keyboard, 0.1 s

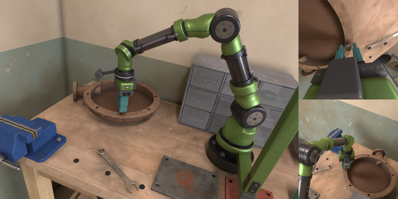R -53 417 652, 0 100 0, 35 0 -94, 29. Camera 542, 7 50 87, 99 -13 0

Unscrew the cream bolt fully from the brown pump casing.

> e6 x29
